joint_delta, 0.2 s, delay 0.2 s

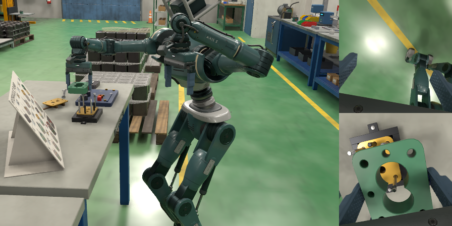R joints 81 45 -71 94 -94 96 -13, 508 -215 143, 6 11 -99, 86 -50 0, 90. L joints 149 79 -121 103 106 -115 31, 352 437 294, -1 1 -100, 12 -99 -1, 110. Torso joints 390. Base. Camera 970 1476 623, -46 -82 -33, -88 48 3

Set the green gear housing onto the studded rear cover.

R486494496560493491563490 L501502500502499499500500 B500500500
